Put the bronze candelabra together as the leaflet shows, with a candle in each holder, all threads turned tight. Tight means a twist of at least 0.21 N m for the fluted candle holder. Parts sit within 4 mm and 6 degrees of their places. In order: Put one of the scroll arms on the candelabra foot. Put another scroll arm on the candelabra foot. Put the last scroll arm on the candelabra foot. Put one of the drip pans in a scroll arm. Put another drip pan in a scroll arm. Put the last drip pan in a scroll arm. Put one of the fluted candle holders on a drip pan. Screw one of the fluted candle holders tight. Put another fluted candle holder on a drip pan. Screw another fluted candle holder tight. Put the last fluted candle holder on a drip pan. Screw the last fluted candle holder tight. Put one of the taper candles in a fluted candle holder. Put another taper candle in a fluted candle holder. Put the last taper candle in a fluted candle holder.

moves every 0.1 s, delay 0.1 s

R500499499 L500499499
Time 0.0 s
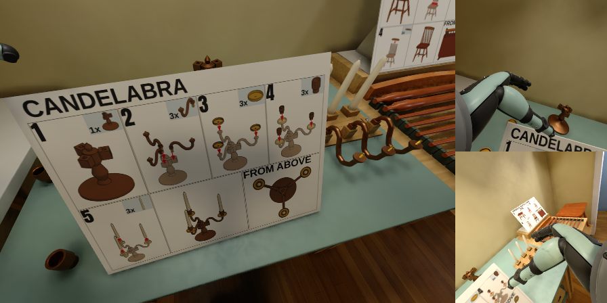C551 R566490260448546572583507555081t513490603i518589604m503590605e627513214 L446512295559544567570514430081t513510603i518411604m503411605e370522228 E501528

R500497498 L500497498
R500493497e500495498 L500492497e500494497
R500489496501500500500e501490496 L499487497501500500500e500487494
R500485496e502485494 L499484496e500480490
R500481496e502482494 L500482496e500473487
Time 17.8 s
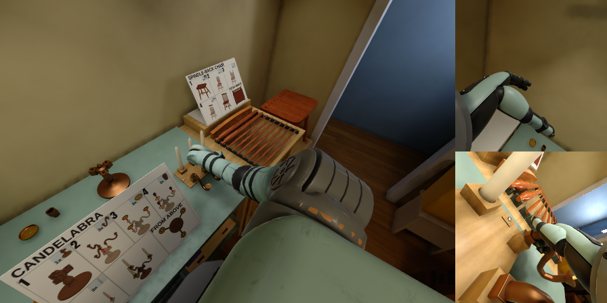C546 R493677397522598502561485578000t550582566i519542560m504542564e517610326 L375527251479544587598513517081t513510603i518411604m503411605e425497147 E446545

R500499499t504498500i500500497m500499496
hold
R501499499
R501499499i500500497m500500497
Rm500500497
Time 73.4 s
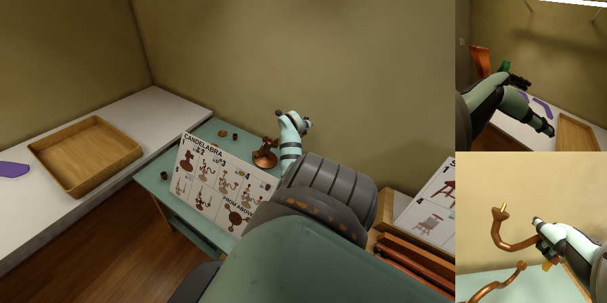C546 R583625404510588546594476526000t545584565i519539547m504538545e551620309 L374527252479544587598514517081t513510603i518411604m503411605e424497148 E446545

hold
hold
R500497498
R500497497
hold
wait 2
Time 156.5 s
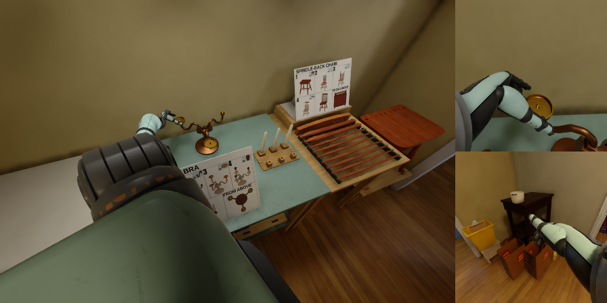C550 R662611129556567549566500425000t554581567i519568588m504570594e549596124 L431647428563564544559497419055t512508604i512417606m505463562e428603318 E554550

L484495458495500509500
L483511449495500509500
L482521447497500506500
L481525448498500503500i500497499
L478528450
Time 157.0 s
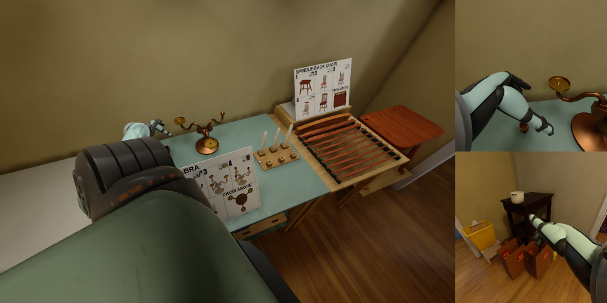C550 R662611130556567549566500425000t554581567i519568588m504570594e549596124 L421651403552576539560500420055t512508604i513417606m505463562e419608293 E554550

L477530451
L476531452500501500500
L475532454e495496473
L478534462e507505482
L483535471e516514493
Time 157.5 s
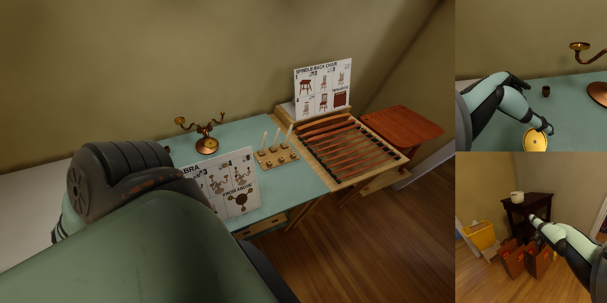C550 R662611130556567549566500425000t554581567i519568588m504570594e550596125 L408669377552577538559500419055t512508604i513416606m505463562e417607277 E554550

L493532485e520517504
L503528498
L505517502
hold
L501500501
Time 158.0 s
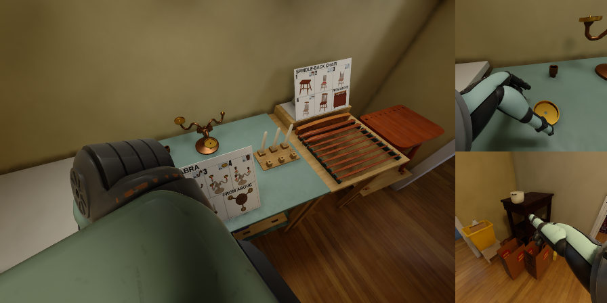C550 R662611130556567549566500425000t554581567i519568588m504570594e549596124 L406682371552576538559500419055t512508604i513416606m505463562e424613279 E554550

hold
hold
L500499501
L502503502
L506510504
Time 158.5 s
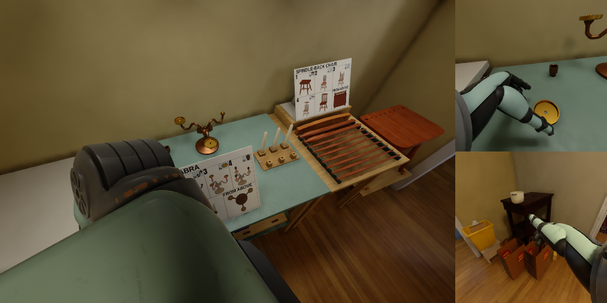C550 R662611130556567549566500425000t554581567i519568588m504570594e549596124 L406683371552577538559500419055t512508604i513416606m505463562e425613281 E554550

L508515506
L508516506499500501500
L507515506
L506513505
L505509504
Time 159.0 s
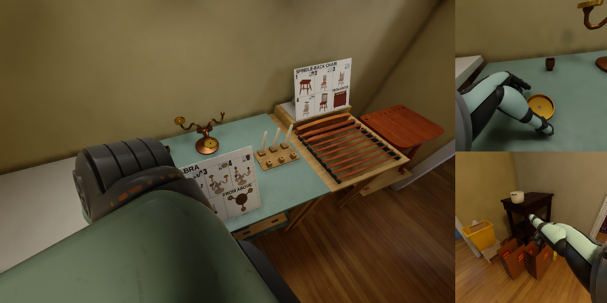C550 R662611130556567549566500425000t554581567i519568588m504570594e549596124 L410691374552577538559500419055t512508604i513416606m505463562e431616288 E554550

hold
hold
hold
L501500500t500496501i500501500
L501500500t500494501i500503500
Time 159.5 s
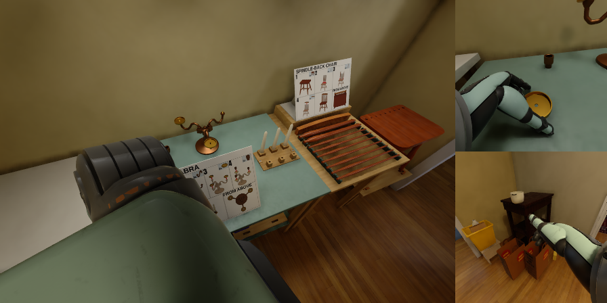C550 R662611130556567549566500425000t554581567i519568588m504570594e549596124 L410693374551577538559500419055t512507604i513417606m505463562e432617290 E554550

Lt500494500
Lt500496500i500500499
Lt500497500i500498499
L500499500t500496500i500497498
Lt500496500i500492498
hold
Lt500497500
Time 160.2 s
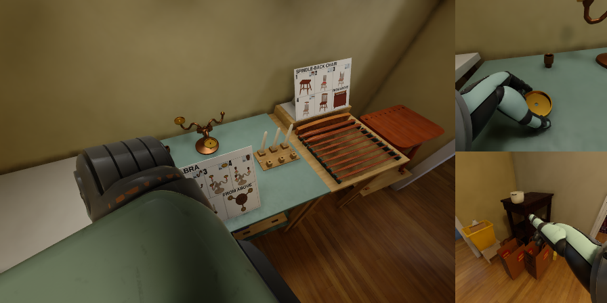C550 R662611130556567549566500425000t554581567i519568588m504570594e549596124 L410693374551577538559500419043t513498605i513421607m505463562e431617289 E554550

Lt500497500
Lt500497500
Lt500497500
Lt500497500
Lt500497500
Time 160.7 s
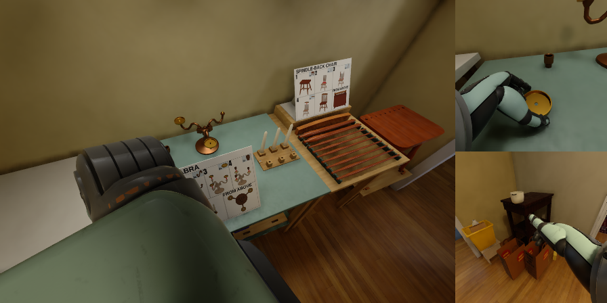C550 R662611130556567549566500425000t554581567i519568588m504570594e549596124 L410693374551577538559500419042t513495605i513417606m505463562e431617289 E554550

L501500501
Lt500498500
Lt499498500
Lt499498500
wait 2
Lt500502500
Lt500497500i500503501
Lt500491500i500509502m500500498
Lt500485499i500515502m500500497
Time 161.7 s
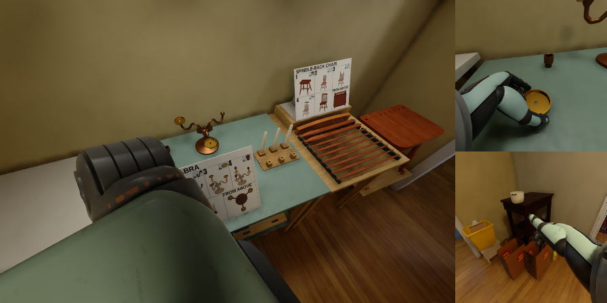C550 R662611130556567549566500425000t554581567i519568588m504570594e549596124 L410693374552577537559500419040t514493605i513418606m505463562e431617290 E554550

Lt500485499i500514502
Lt500487498m500500497
Lt500487498i501512500m500500497
hold
L500498502t500486498i501513500m500500497
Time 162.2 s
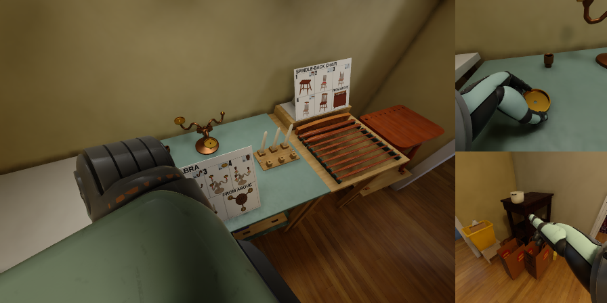C550 R662611130556567549566500425000t554581567i519568588m504570594e549596124 L410693374551577538559500419033t514488605i513423607m505463558e432617290 E554550

L500489502t500486498i500514500
L500478501
L502467500t501485498i501515500m500500498
L505458500
L509452499
